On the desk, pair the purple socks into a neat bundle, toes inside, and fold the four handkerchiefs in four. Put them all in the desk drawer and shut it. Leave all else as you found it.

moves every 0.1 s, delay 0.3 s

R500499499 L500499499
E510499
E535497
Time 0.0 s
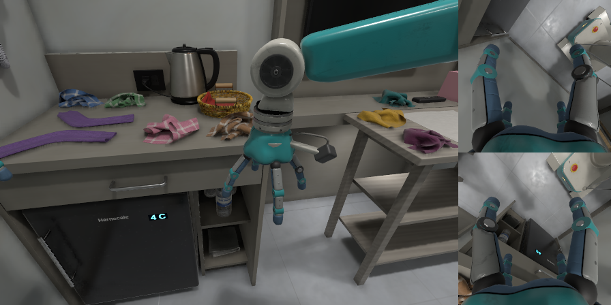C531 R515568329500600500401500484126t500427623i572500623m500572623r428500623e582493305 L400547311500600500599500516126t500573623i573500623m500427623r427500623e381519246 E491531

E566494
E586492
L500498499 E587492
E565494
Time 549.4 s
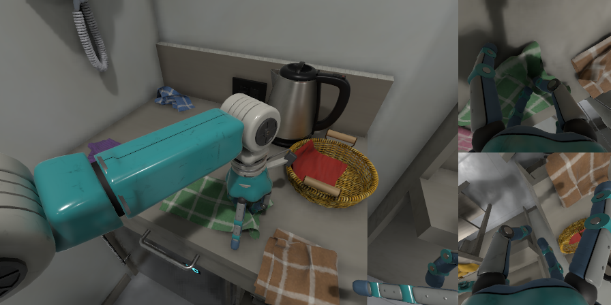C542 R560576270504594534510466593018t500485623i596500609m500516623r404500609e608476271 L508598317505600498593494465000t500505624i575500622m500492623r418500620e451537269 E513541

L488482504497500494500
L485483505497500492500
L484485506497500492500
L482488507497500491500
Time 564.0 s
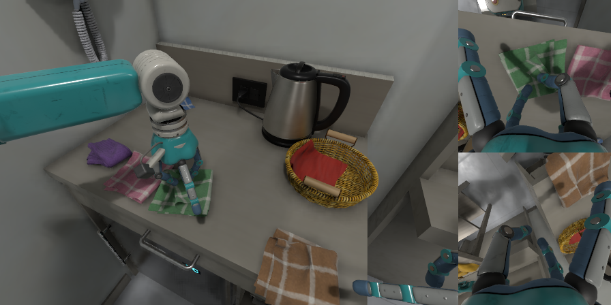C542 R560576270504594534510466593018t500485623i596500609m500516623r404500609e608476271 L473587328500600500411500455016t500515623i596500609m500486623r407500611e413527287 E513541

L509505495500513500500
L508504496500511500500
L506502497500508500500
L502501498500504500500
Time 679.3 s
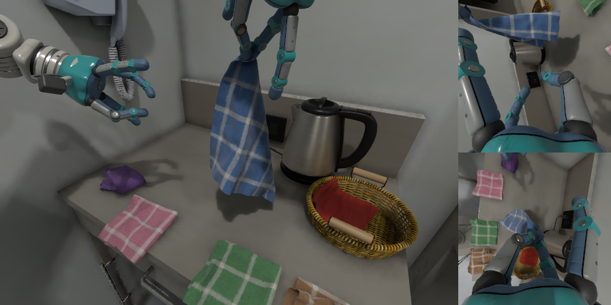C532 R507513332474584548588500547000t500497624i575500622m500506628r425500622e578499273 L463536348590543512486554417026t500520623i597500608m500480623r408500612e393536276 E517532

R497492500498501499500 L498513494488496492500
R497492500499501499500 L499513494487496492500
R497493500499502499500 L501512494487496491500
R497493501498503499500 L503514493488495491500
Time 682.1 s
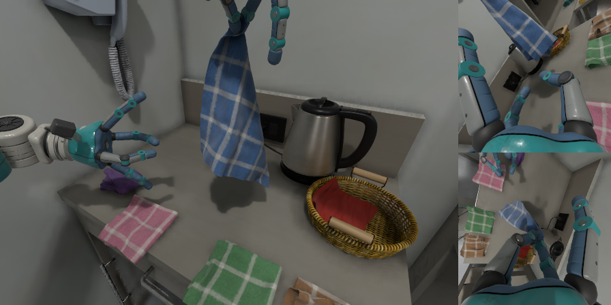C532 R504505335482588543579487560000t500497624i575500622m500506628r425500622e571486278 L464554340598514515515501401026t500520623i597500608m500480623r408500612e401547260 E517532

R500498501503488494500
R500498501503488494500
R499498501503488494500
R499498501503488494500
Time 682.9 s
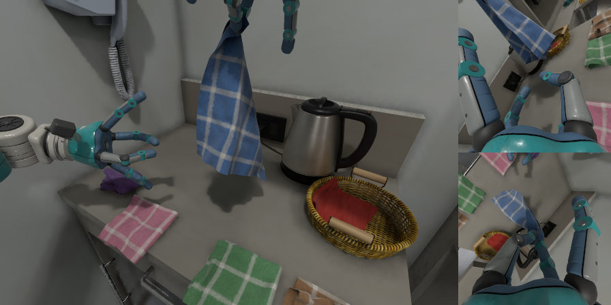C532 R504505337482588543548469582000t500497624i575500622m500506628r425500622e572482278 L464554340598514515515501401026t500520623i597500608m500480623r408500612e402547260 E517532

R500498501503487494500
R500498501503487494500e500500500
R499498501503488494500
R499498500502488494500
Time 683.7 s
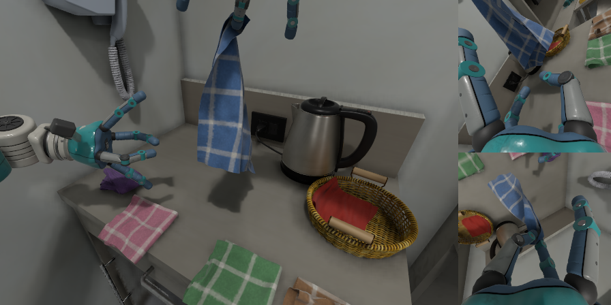C532 R504504338481588543507458590000t500498624i575500622m500506628r425500622e572479278 L464554340598514515515501401026t500520623i597500608m500480623r408500612e401547260 E517532

R500498501503488494500
R500498501503488494500
R500498501503488494500
R500498501502489494500
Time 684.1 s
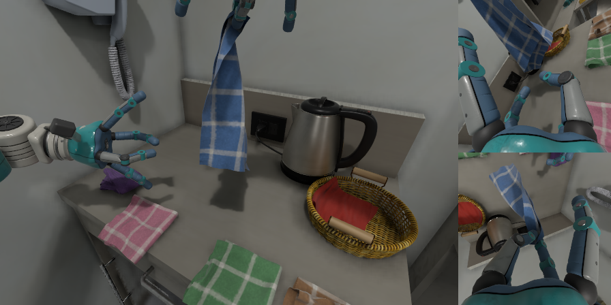C532 R504504339481588543489455588000t500498624i575500622m500506627r425500622e573477278 L464554340598514515515501401026t500520623i597500608m500480623r408500612e401547260 E517532

R500498501502490495500
R499498500502492496500
R500498500501494497500
hold
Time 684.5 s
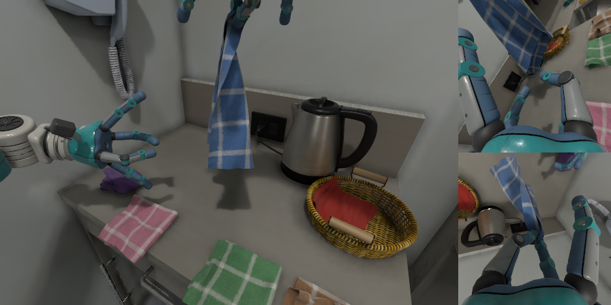C532 R504504340482588543467453582000t500498624i575500622m500506627r425500622e573475278 L464554340598514515515501401026t500520623i597500608m500480623r408500612e401547260 E517532

hold
hold
hold
hold
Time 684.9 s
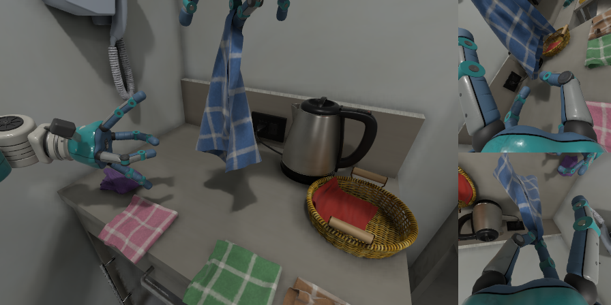C532 R504504340481589543457454578000t500498624i575500622m500506627r425500622e573474279 L464554340598514515515501401026t500520623i597500608m500480623r408500612e401547260 E517532

hold
hold
hold
hold
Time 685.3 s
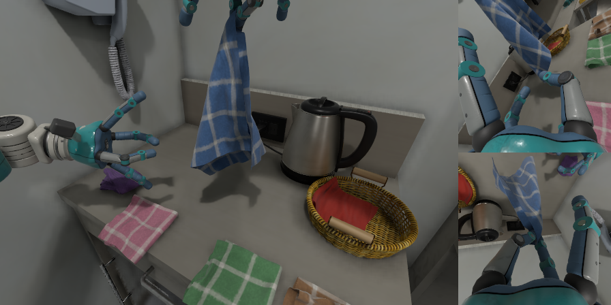C532 R504504340481589543458454578000t500498624i575500622m500506627r425500622e573474279 L464554340598514515515501401026t500520623i597500608m500480623r408500612e401547260 E517532

hold
hold
hold
hold
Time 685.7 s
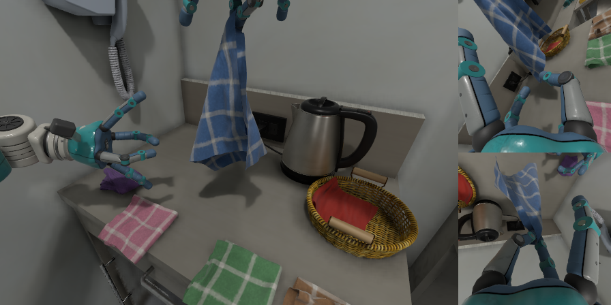C532 R504504340481589543458454578000t500498624i575500622m500506627r425500622e573474279 L464554340598514515515501401026t500520623i597500608m500480623r408500612e401547260 E517532

hold
hold
hold
hold
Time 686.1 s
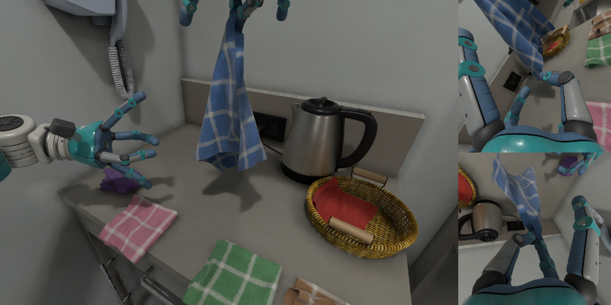C532 R504504340481589543458454578000t500498624i575500622m500506627r425500622e573474279 L464554340598514515515501401026t500520623i597500608m500480623r408500612e401547260 E517532

hold
hold
hold
hold
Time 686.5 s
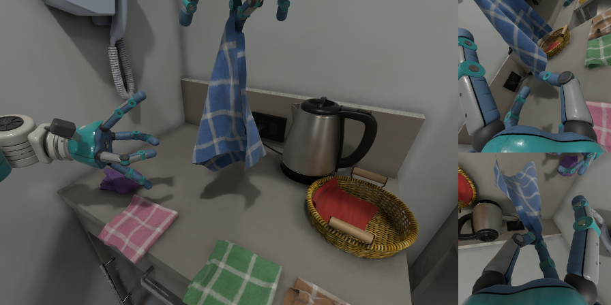C532 R504504340481589543458454578000t500498624i575500622m500506627r425500622e573474279 L464554340598514515515501401026t500520623i597500608m500480623r408500612e401547260 E517532

hold
hold
hold
hold
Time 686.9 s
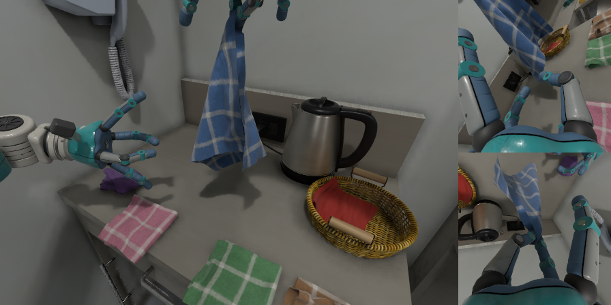C532 R504504340481589543458454578000t500498624i575500622m500506627r425500622e573474279 L464554340598514515515501401026t500520623i597500608m500480623r408500612e401547260 E517532

hold
hold
hold
hold
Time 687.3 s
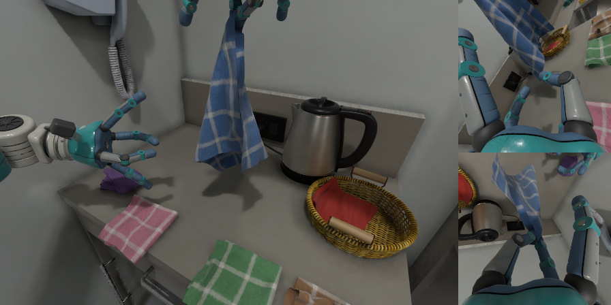C532 R504504340481589543458454578000t500498624i575500622m500506627r425500622e573474279 L464554340598514515515501401026t500520623i597500608m500480623r408500612e401547260 E517532

hold
hold
hold
hold
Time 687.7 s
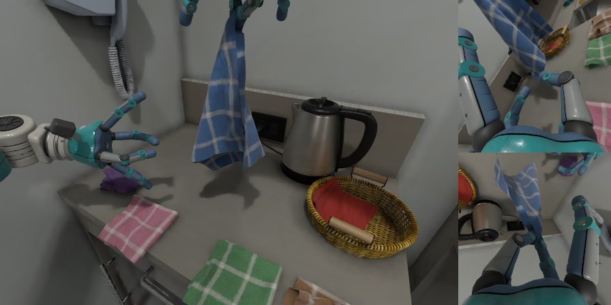C532 R504504340481589543458454578000t500498624i575500622m500506627r425500622e573474279 L464554340598514515515501401026t500520623i597500608m500480623r408500612e401547260 E517532

hold
hold
hold
hold
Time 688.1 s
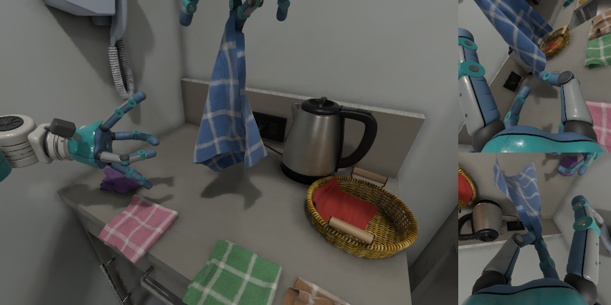C532 R504504340481589543458454578000t500498624i575500622m500506627r425500622e573474279 L464554340598514515515501401026t500520623i597500608m500480623r408500612e401547260 E517532

hold
hold
hold
hold
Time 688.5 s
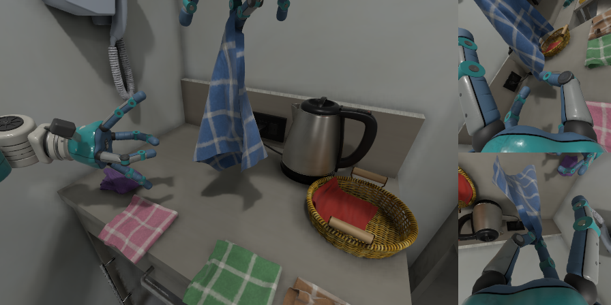C532 R504504340481589543458454578000t500498624i575500622m500506627r425500622e573474279 L464554340598514515515501401026t500520623i597500608m500480623r408500612e401547260 E517532

hold
hold
hold
hold
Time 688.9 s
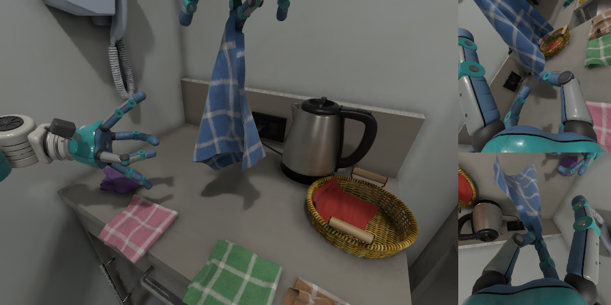C532 R504504340481589543458454578000t500498624i575500622m500506627r425500622e573474279 L464554340598514515515501401026t500520623i597500608m500480623r408500612e401547260 E517532

hold
hold
hold
hold
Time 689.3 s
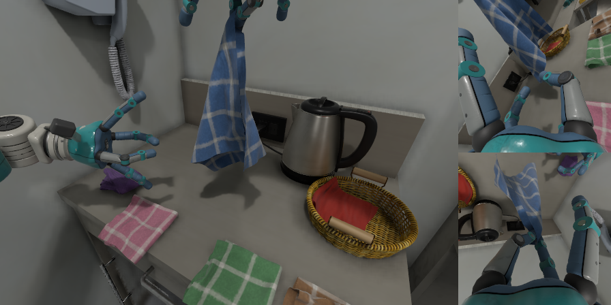C532 R504504340481589543458454578000t500498624i575500622m500506627r425500622e573474279 L464554340598514515515501401026t500520623i597500608m500480623r408500612e401547260 E517532

hold
hold
hold
hold
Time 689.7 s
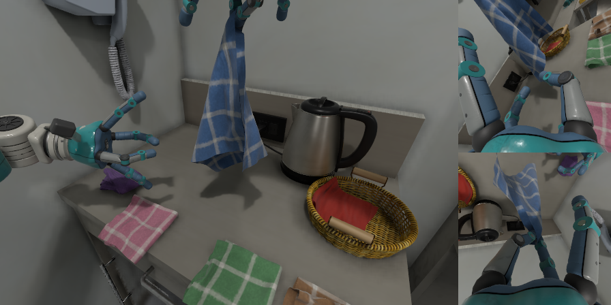C532 R504504340481589543458454578000t500498624i575500622m500506627r425500622e573474279 L464554340598514515515501401026t500520623i597500608m500480623r408500612e401547260 E517532

hold
R499499499500502500500
R499499499500504501500
R500499499500506502500
R500499498499508502500
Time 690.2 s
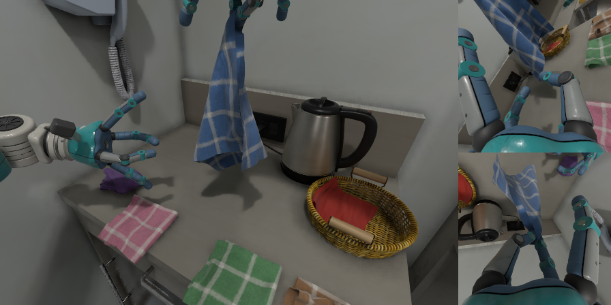C532 R504504340481589543458454578000t500498624i575500622m500506627r425500622e573474279 L464554340598514515515501401026t500520623i597500608m500480623r408500612e401547260 E517532

R500499499499510502500e496504500
R499498499499511503500
R500499499499512503500
R500498499499511503500
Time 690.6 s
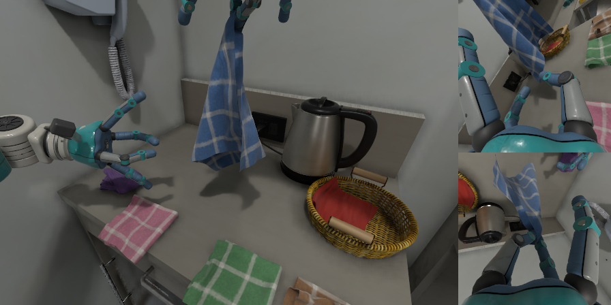C532 R504504340483588544466453582000t500498624i575500622m500506628r425500622e572474279 L464554340598514515515501401026t500520623i597500608m500480623r408500612e401547260 E517532

R500499498499511503500
R499499498499511503500
R499499499499511503500
R500498500498511503500
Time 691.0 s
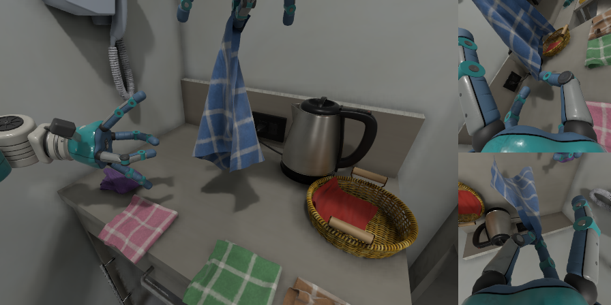C532 R504504340487588545482453587000t500498624i575500622m500506628r425500622e570475279 L464554340598514515515501401026t500520623i597500608m500480623r408500612e401547260 E517532

R500498499498511503500
R500499498499511503500
R500499499499511502500
R500499499499511502500
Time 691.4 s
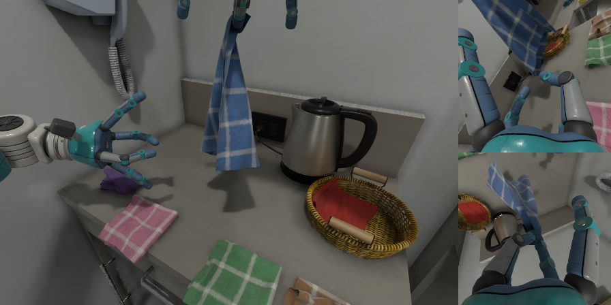C532 R504504340491589545500455589000t500498624i575500622m500506627r425500622e568475279 L464554340598514515515501401026t500520623i597500608m500480623r408500612e401547260 E517532

R500498499499511503500
R500498499500511503500
R500499499500511503500
R500499499500511503500
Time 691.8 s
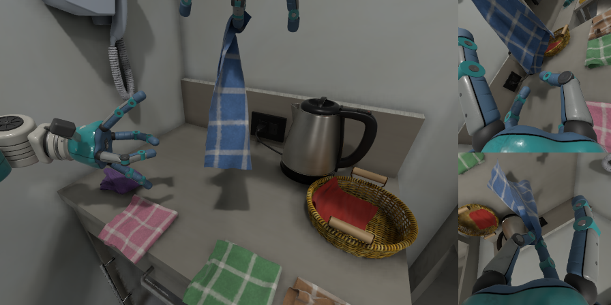C532 R504504340495589545515457589000t500497624i575500622m500506628r425500622e566475279 L464554340598514515515501401026t500520623i597500608m500480623r408500612e401547260 E517532

R500498499500511503500e496506499
R500498499501511503500
R500499498501511503500
R500500498500511503500
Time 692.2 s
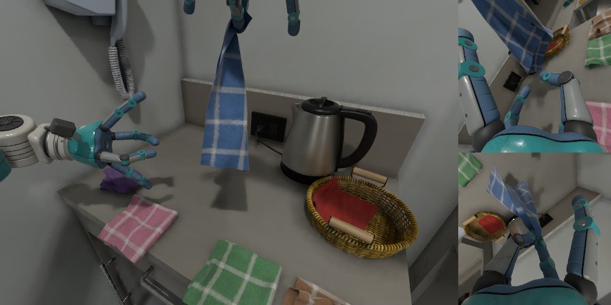C532 R504504340499589545532458585000t500497624i575500622m500506627r425500622e565475279 L464554340598514515515501401026t500520623i597500608m500480623r408500612e401547260 E517532

R500499499500511503500
R500498499501511503500
R500498499501511503500
R500499499500511503500
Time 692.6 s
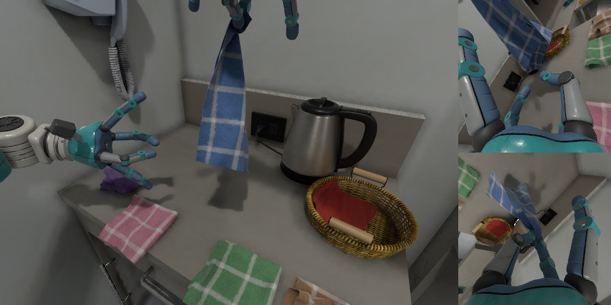C532 R504504339502589545549460577000t500497624i575500622m500506627r425500622e563476279 L464554340598514515515501401026t500520623i597500608m500480623r408500612e402547260 E517532

R500499499500511504500
R500499499500511504500
R500499499500510503500
R500498499500509502500
